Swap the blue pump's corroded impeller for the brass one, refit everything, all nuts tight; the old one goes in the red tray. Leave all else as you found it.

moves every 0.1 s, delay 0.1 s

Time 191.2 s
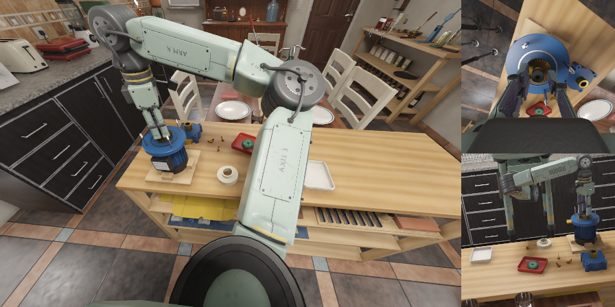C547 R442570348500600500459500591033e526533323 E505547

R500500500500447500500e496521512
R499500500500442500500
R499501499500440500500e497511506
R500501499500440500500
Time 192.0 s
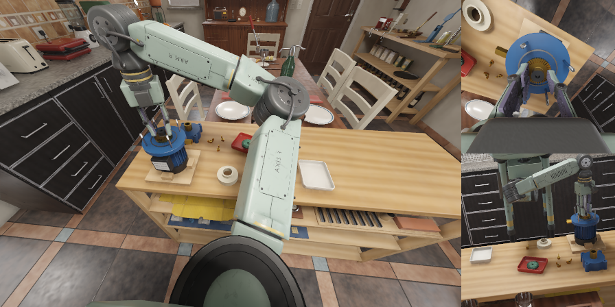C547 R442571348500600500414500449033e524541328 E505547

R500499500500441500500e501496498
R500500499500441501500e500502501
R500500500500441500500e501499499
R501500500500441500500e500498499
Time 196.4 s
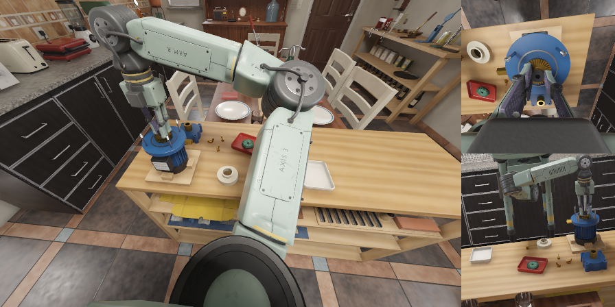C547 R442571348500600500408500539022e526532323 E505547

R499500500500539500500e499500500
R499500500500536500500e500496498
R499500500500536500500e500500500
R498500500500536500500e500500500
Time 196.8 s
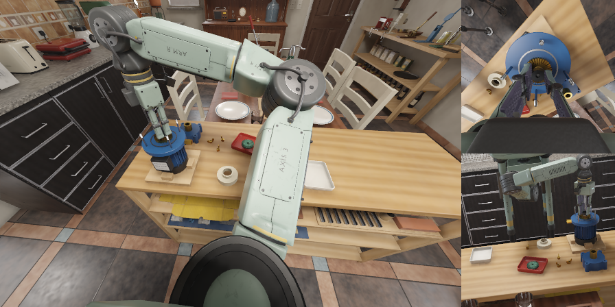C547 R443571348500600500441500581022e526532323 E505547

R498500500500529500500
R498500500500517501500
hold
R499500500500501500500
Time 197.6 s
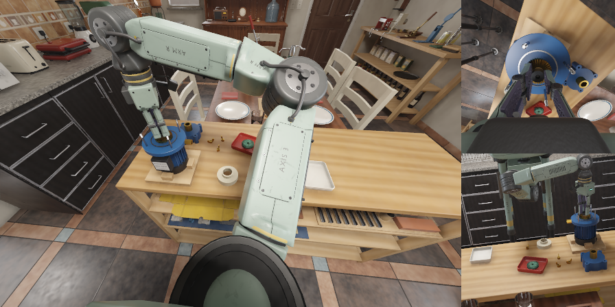C547 R442571348500600500469500595022e526530322 E505547

R500500500500522500500
R499500500500521500500e500494496
R499500500500513500500
hold
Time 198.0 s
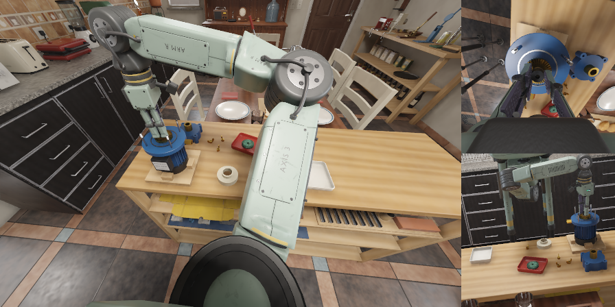C547 R442571348500600500494500600022e526527320 E505547

hold
R499500500500501500512
hold
hold
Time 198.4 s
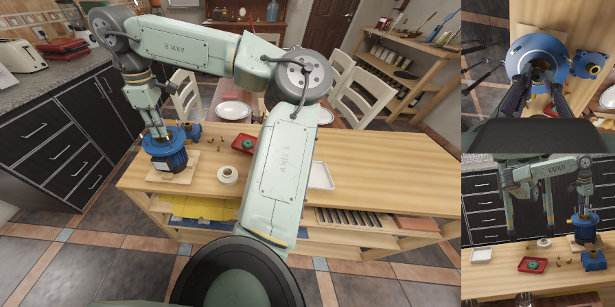C547 R442571348500600500495500600027e526527320 E505547

hold
hold
hold
R500489500
R501477500
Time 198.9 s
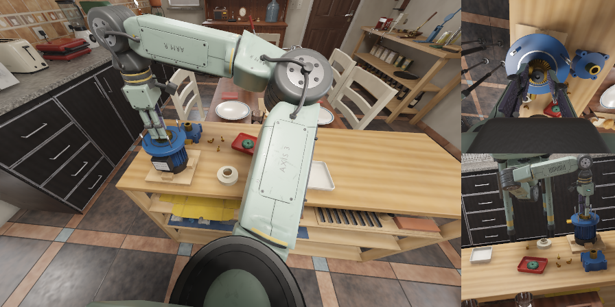C547 R442571348500600500496500600034e526527320 E505547

R504467498500498501500
R510466497500494501510
R528480493500485500500
R547496490500476499519e539515492
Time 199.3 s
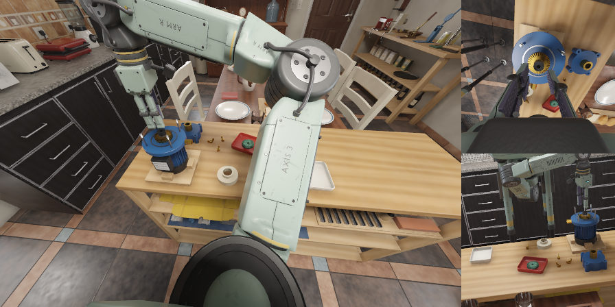C547 R445558347499600500489500599035e529523316 E505547

R557505488500471500500e549526492
R558510487500469500519e549530490
R553519487500468499500e546533488
R548529488499468499512e544529482
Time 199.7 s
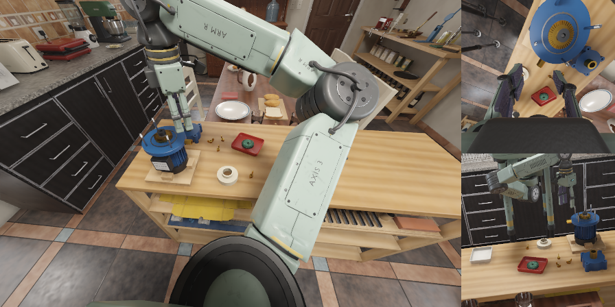C547 R468560341499600501449499586064e549535312 E505547

R540541490499468499500e541521475
R532549492499469499515e535517475
R526553494499470500500e530515475
R524553495499471500513e526520479
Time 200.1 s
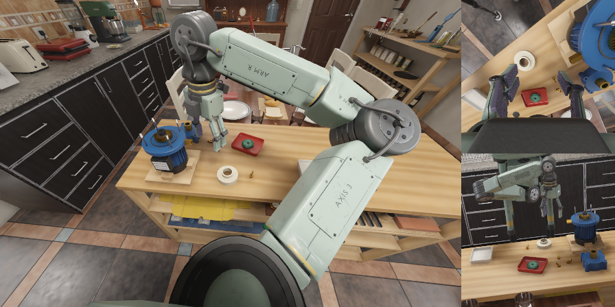C547 R484578337500600500416500554079e565544301 E505547

R521549494500473500500e522520481
R518543495500476500507e518517483
R514532496500481500500e513514487
R510522498500487500500
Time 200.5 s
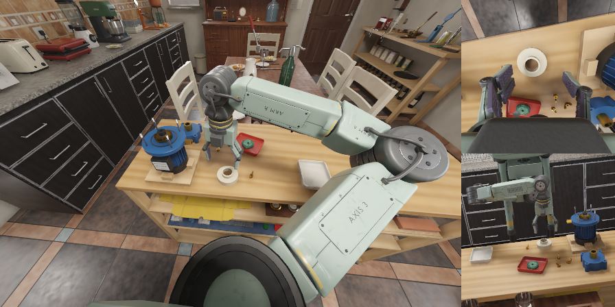C547 R493598335500600500402500520093e572551294 E505547

R505512499500493500500
hold
hold
hold
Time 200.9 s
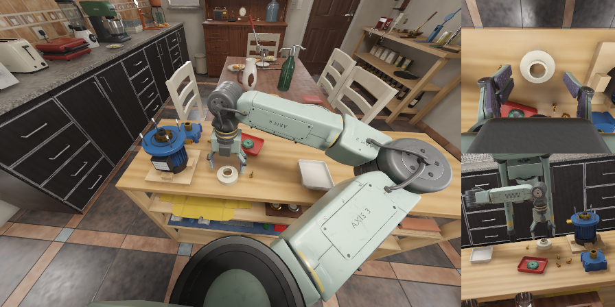C547 R494602335500600500401500511093e574554293 E505547

R500510500
R500521500
R501525500
R501521500501500500500
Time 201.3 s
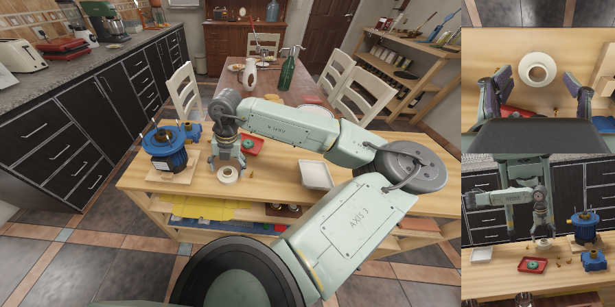C547 R495609335500600499401500511093e574557293 E505547

R500515500
R500508500
R500504500
hold
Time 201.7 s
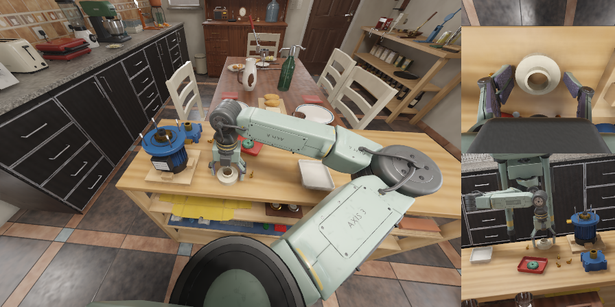C547 R495613335500600500401500511093e575559293 E505547

hold
R500500500500500500460
R500500500500500500460
R500500500500500500460
R500500500500500500460
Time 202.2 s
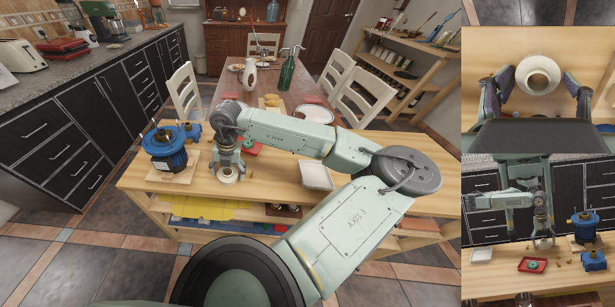C547 R495613335500600500401500511085e575559293 E505547

R500500500500500500460
R500500500500500500490
R500500500500500500490
R500500500500500500490
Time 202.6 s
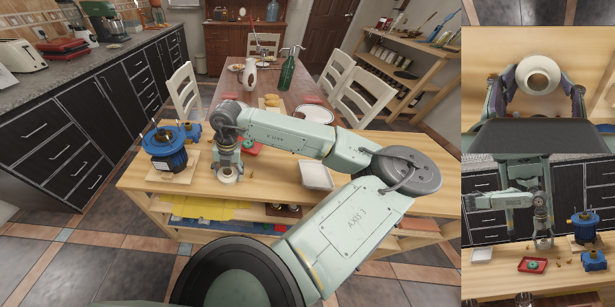C547 R495613335500600500401500511077e575559293 E505547

hold
hold
hold
hold
R500488500
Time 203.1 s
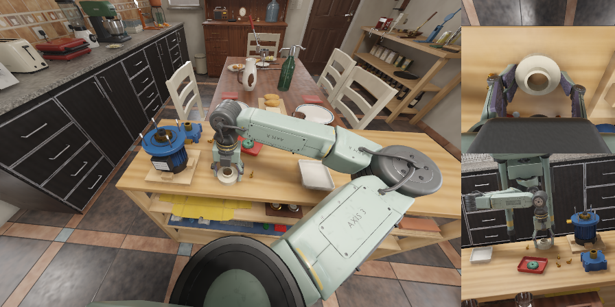C547 R495613335500600500401500511076e575559293 E505547

R498475500
R494462501
R488453503
R482448505e481473515
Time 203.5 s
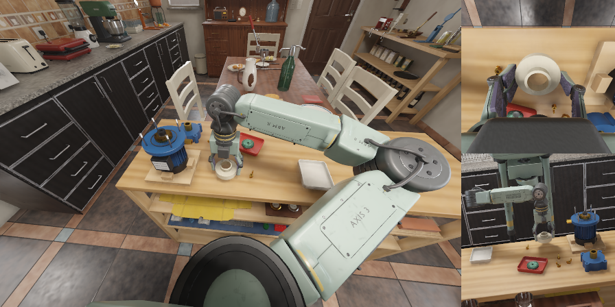C547 R492598335500600501401500511076e572551295 E505547

R477446506e477472518
R474443507e473468518
R473445507e470467516
R469447507e466467516
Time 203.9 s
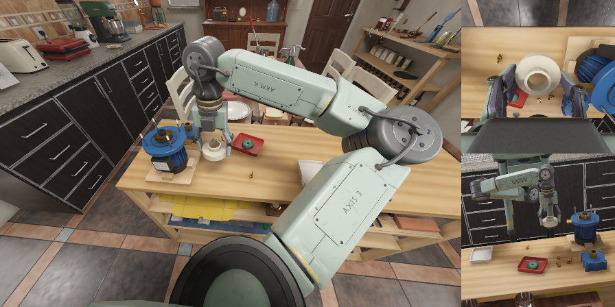C547 R482575338500600500401500511076e561538302 E505547

R465453508e463470516
R456462511500501500500e456473520
R448475513e451481524
R443485514e447495532
